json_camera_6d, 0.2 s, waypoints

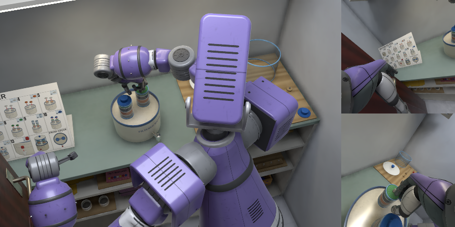R -148 -95 1458, 3 62 78, 90 -36 25, 28, tips 15 26 124, 23 68 126, 7 68 125, -10 40 66. L -385 195 1134, 3 63 78, 67 56 -48, 96, tips 15 12 123, 21 -106 124, 4 -106 125, -13 -107 122. Base. Camera 1307, -3 -63 -78
{"right": {"position": [-0.148, -0.095, 1.458], "rotation": [-0.433, -0.696, 0.573, 0.901, -0.356, 0.249], "gripper": 0.028, "thumb": [0.015, 0.026, 0.124], "index": [0.023, 0.068, 0.126], "middle": [0.007, 0.068, 0.125], "ring": [-0.010, 0.040, 0.066]}, "left": {"position": [-0.385, 0.195, 1.134], "rotation": [0.739, -0.539, 0.404, 0.673, 0.564, -0.478], "gripper": 0.096, "thumb": [0.015, 0.012, 0.123], "index": [0.021, -0.106, 0.124], "middle": [0.004, -0.106, 0.125], "ring": [-0.013, -0.107, 0.122]}, "base": [0.000, 0.000, 0.000]}

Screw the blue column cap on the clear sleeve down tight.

{"right": {"position": [-0.148, -0.095, 1.458], "rotation": [-0.434, -0.696, 0.572, 0.901, -0.356, 0.250], "gripper": 0.034, "thumb": [0.015, 0.022, 0.124], "index": [0.023, 0.072, 0.126], "middle": [0.007, 0.072, 0.125], "ring": [-0.010, 0.040, 0.066]}, "left": {"position": [-0.385, 0.195, 1.134], "rotation": [0.739, -0.539, 0.405, 0.673, 0.564, -0.478], "gripper": 0.096, "thumb": [0.015, 0.012, 0.123], "index": [0.021, -0.106, 0.124], "middle": [0.004, -0.106, 0.125], "ring": [-0.013, -0.107, 0.122]}, "base": [0.000, 0.000, 0.000]}
